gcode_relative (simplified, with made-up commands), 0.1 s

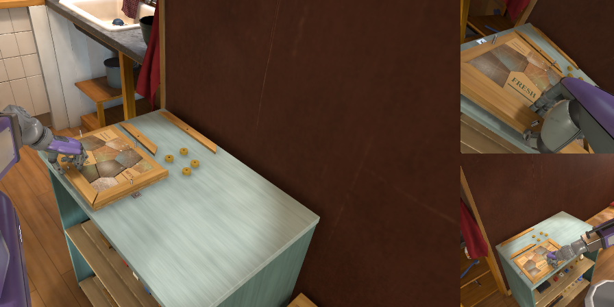R 273 529 35, 0 0 -100, 98 21 0, 28, tips 15 24 122, 24 67 123, 7 67 123, -8 28 64, -17 31 57. Base. Camera 215 -376 719, 46 67 -58, 86 -50 10

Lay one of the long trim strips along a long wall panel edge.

G91 G1 X0.0 Y0.0 Z0.0 A0.0 B0.0 C0.0 S31.7
M100 (thumb) -0.3 -1.3 0.3
M100 (index) 0.1 1.7 0.2
M100 (middle) 0.1 1.4 0.3
